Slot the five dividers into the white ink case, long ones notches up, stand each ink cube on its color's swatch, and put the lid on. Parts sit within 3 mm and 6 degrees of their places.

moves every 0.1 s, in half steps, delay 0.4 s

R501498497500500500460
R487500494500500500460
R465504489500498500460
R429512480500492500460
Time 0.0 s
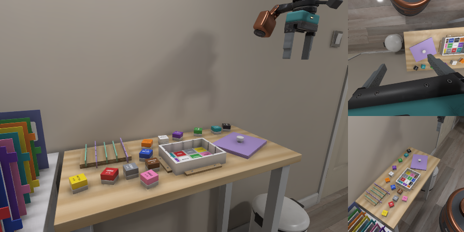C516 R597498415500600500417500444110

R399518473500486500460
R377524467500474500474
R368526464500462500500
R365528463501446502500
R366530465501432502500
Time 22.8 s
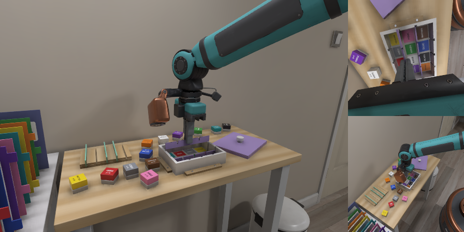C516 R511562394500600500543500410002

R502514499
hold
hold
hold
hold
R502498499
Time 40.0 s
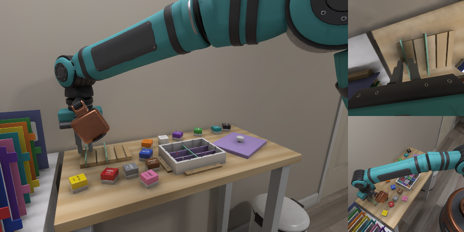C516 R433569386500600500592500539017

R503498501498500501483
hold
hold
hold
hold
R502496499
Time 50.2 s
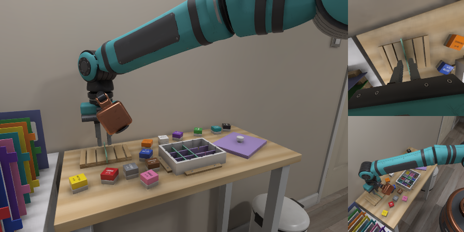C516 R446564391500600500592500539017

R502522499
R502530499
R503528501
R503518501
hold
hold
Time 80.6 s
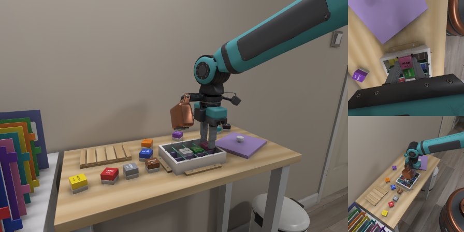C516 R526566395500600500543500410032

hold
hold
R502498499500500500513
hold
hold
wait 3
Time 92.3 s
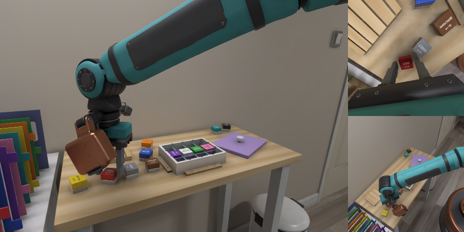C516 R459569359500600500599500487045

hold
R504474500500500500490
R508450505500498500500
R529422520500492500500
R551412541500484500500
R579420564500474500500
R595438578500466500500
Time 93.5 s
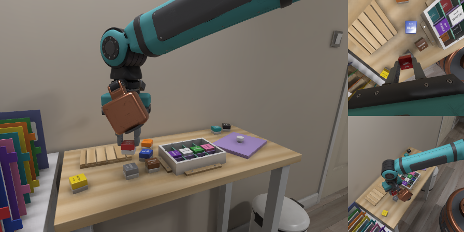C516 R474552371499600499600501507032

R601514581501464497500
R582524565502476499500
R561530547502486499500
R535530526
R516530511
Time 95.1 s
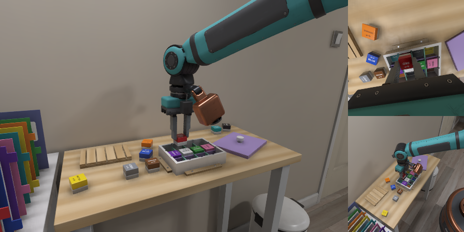C516 R504560396500600500590500544032

R502516499
hold
hold
hold
R503498501500500500513
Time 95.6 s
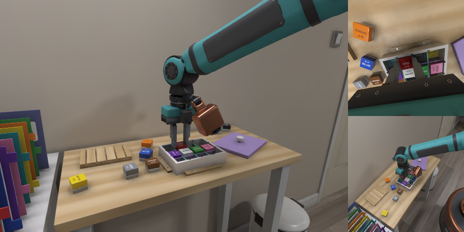C516 R504567396500600500590500544032

hold
hold
hold
hold
hold
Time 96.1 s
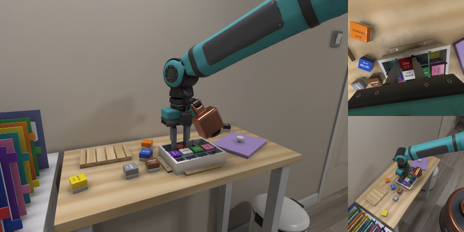C516 R504568396500600500590500544045

R497474495
R488452488
R463438462
R434442435500498500500
R409458413500496500500
R399474404500494500500
R396490402499494503500
R398504403499494503500
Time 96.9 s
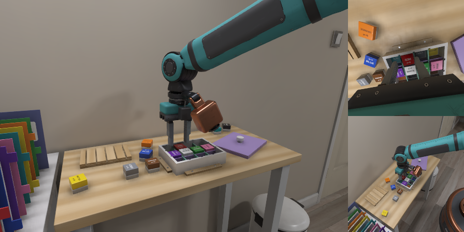C516 R501561393500600500590500544045

R409514413
R425522427498496501500
R452528452
R474530473
R492524491
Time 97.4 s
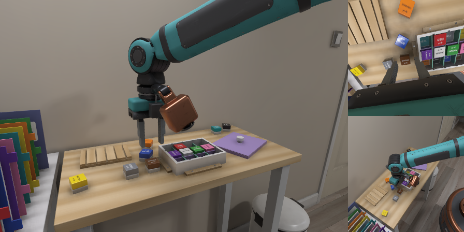C516 R480557373500600500588500547045

R500514496
R501508497
R502502499
hold
hold
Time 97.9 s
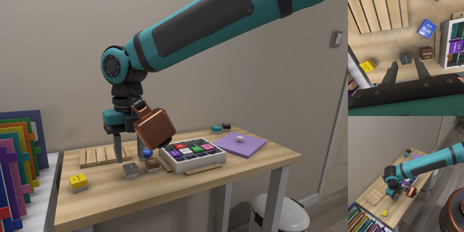C516 R471563365500600500588500548045

R503508501
R502518499
R502524499
R502520499
R503512501
hold
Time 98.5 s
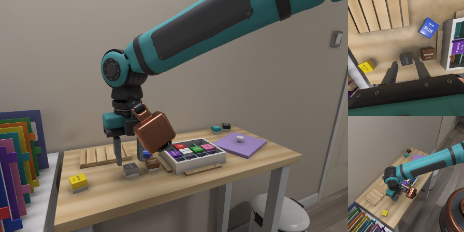C516 R471565365500600500588500548045

hold
hold
R503498498500500500479
hold
hold
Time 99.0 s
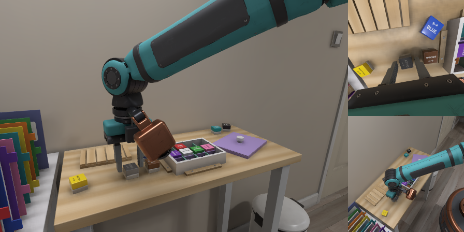C516 R471569365500600500588500548045

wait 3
R503474501
R507450503
R523422519
R546412537501502502500
R572420559
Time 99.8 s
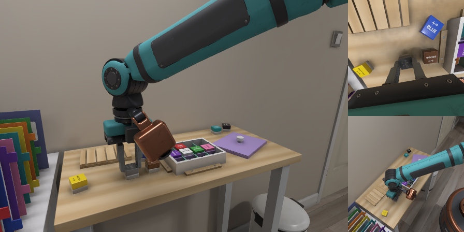C516 R471569365500600500588500548032

R590436574500504500500
R601458581
R604474586502504499500
R607488587502504499500
R607496587502506499500
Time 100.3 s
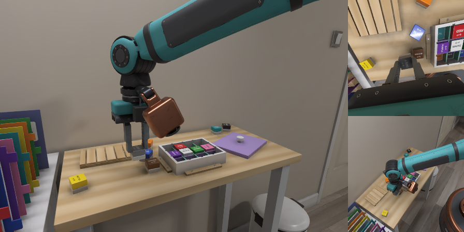C516 R479554372499600500588501547032

R603506585
R595516578
R574524560502502499500
R554530542
R530530522
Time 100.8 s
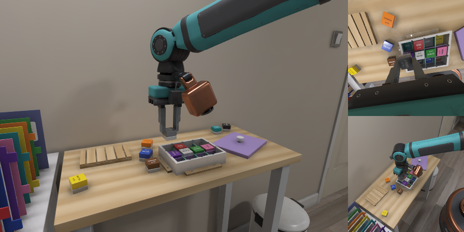C516 R500550389499600499589501545032

R515528509
R504520502
R500514500
hold
hold
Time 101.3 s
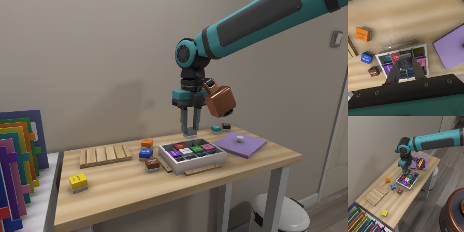C516 R513556400500600500590500544032

hold
hold
R502514499
R502528499
R502538499
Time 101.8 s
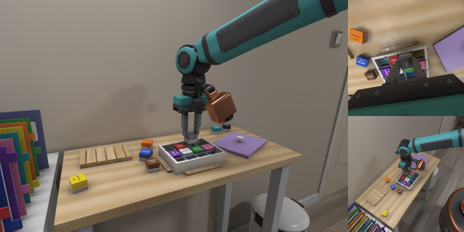C516 R513558400500600500590500544032

R502536499
R502524499
hold
hold
hold
hold
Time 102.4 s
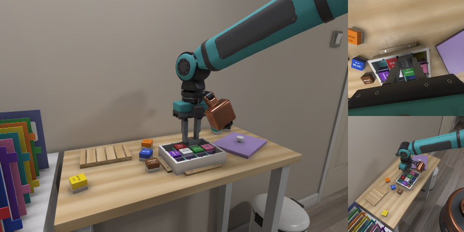C516 R513565400500600500590500544032

R502496499500500500513
hold
hold
hold
hold
hold
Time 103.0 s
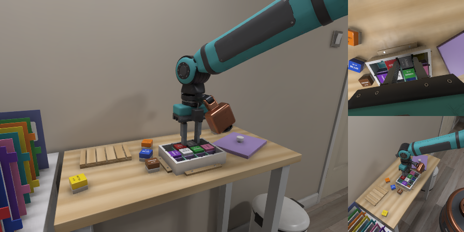C516 R513566400500600500590500544045

R495480499500502500500
R482462502500506500500
R451450509500520500500
R419452517500534500500
R392466524500550500500
R381480524500560500500
R378494523501562502500
R384506522501556502500
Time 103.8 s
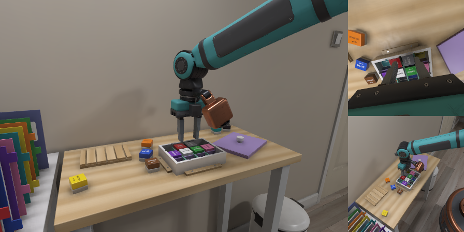C516 R509560401500600500592500538045

R404518519501542502500
R428526516499526503500
R459528509499512503500
R482524504
R496518500
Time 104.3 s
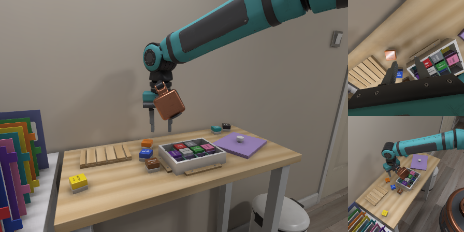C516 R484558406501600500600499498045

R502512499
R502506499500500500500
hold
hold
hold
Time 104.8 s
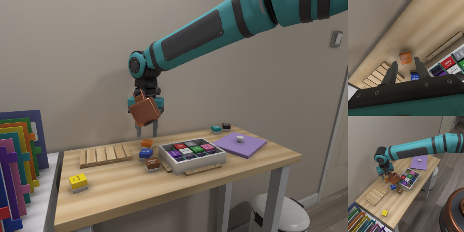C516 R476563408500600500599500490045

R503506501
R503516501
R503524501
R503522501
hold
hold
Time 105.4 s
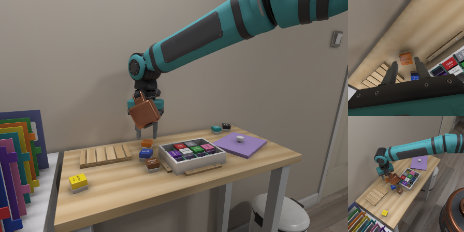C516 R476565408500600500599500490045

hold
R503498498
hold
hold
R502496499500500500479
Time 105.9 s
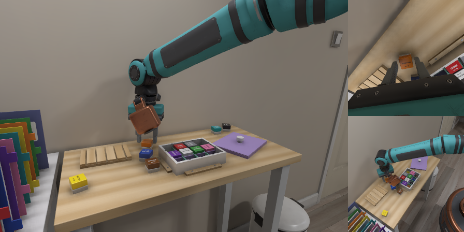C516 R476568408500600500599500490045

hold
hold
hold
hold
hold
R503474501
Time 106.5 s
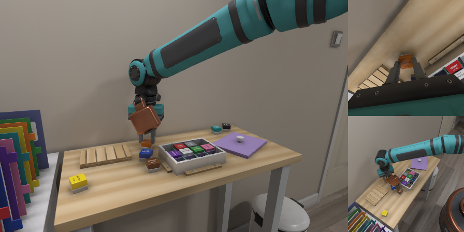C516 R476568408500600500599500490032

R507450496
R520420479501492502500
R538408455500484500500
R559414428500468500500
R575434412500456500500
R584460399500446500500
R586480396500442500500
R585498397499446498500
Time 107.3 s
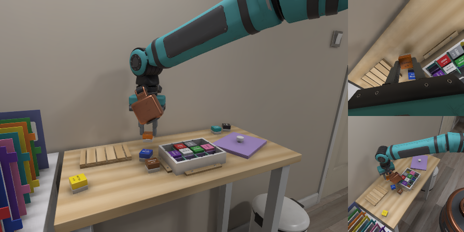C516 R480556404500600500600500495032

R580512404499454498500
R565524425499468498500
R547530446
R526532470497492499500
R512528485
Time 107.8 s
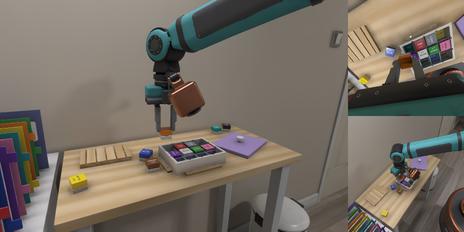C516 R497550383500600501594500533032

R505520497
R502514499
hold
R502502499
hold
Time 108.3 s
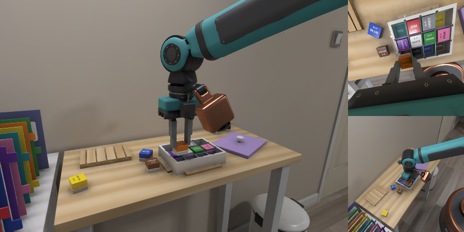C516 R504557374500600499590500544032

hold
R503512501
R502524499
R502534499
R502532499
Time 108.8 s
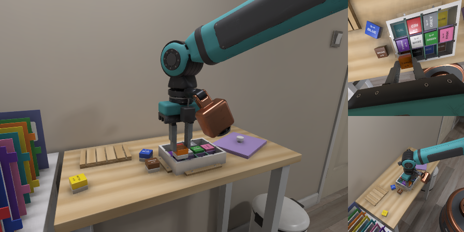C516 R504558374500600499590500543032

R502522499
hold
hold
hold
R503496501501500502513
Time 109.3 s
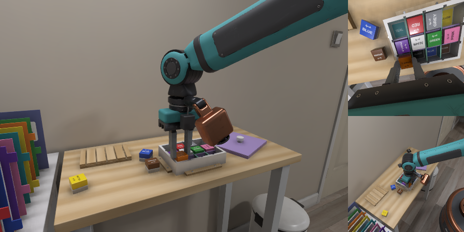C516 R504564374500600499590500543032

hold
hold
R502498499
hold
hold
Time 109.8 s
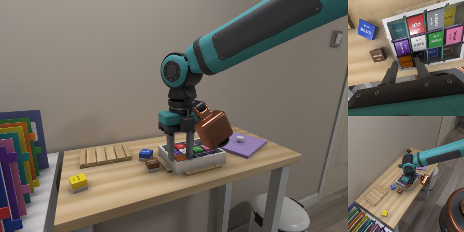C516 R504565374500600500590500543045

R491482494
R477466489500498500500
R443456476500494500500
R414460466500492500500
R388470456500488500500
R379478452500486500500
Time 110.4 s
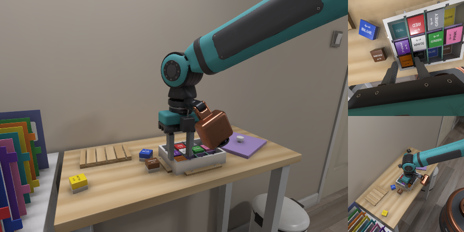C516 R502563373500600500590500544045

R377486449500484500500
R375490450501484502500
R375496450501482502500
R376500451501484502500
R379506452498484501500
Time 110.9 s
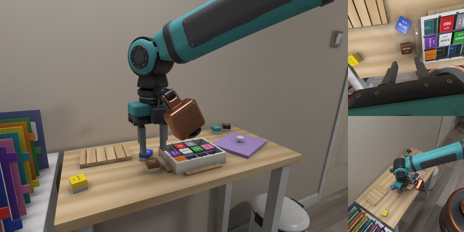C516 R481557365501600500586499551045

R386510455499488503500
R401518460499490503500
R422522468
R450524479
R475522490500498500500
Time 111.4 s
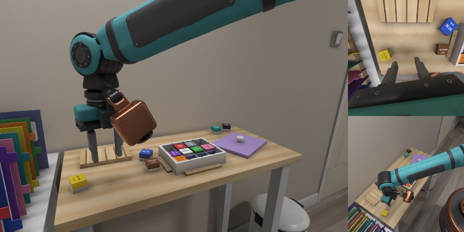C516 R455558355501600500580499560045

R492516495
R502512499
hold
hold
hold
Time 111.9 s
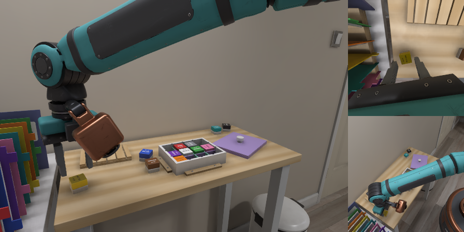C516 R443563351500600501578499563045

hold
R502506499
R502516499
R502524499
R503522501
hold
R503504501
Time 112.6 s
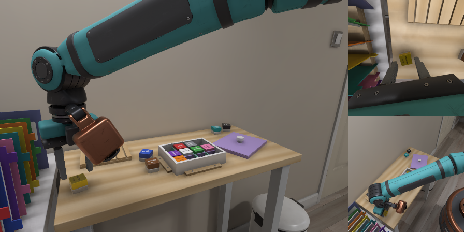C516 R444565351500600501578499563045

hold
hold
R502496499500502500479
hold
hold
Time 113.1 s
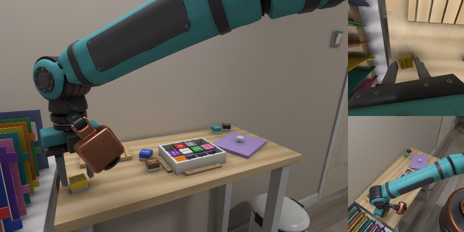C516 R444568351500600501578499563045

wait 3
R504474502501500502490
R510450505501502502500
R534426521499514503500
R564422540498530501500
R590430560498548501500
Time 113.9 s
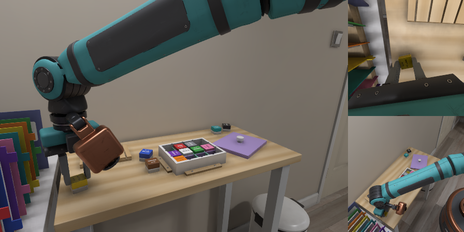C516 R443568351500600501578499562032

R607446571500562500500
R614460576500574500500
R616470579500582500500
R618478578499588498500
R616484579499590498500
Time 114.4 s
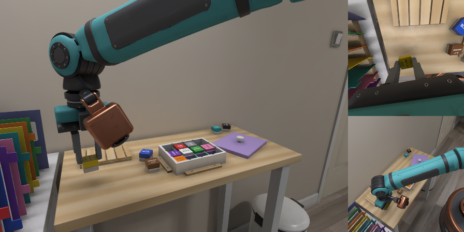C516 R454555358499600500588501547032

R615490577501592497500
R615492577502592499500
R618494578502590499500
R618498578500588500500
R619502580500584500500
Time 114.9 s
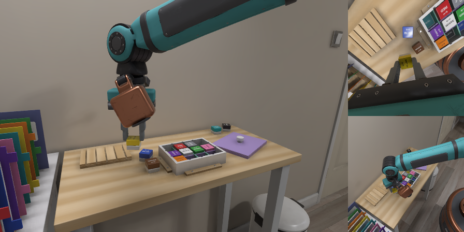C516 R478550374500600499599500487032

R618506578500580500500
R615510577502570499500
R608514570502560499500
R588520559502540499500
R566526542
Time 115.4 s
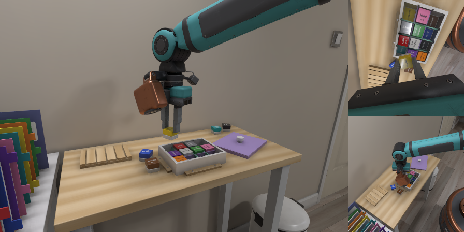C516 R502550391500600499571500430032

R538528524
R518526510
R507520503
R500514500
hold
